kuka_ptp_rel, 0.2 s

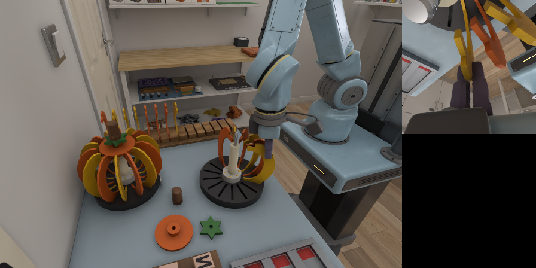R joints 14 29 47 118 -32 54 62, 432 177 984, -12 8 -99, -56 -83 0, 4. Torso joints 524. Camera 705 519 1311, -24 -79 -56, -96 28 1

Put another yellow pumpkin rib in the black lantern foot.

PTP_REL {A1 -0.34, A2 0.38, A3 -0.37, A4 0.24, A5 -0.17, A6 -0.70, A7 0.49}
GRIP(0.0)
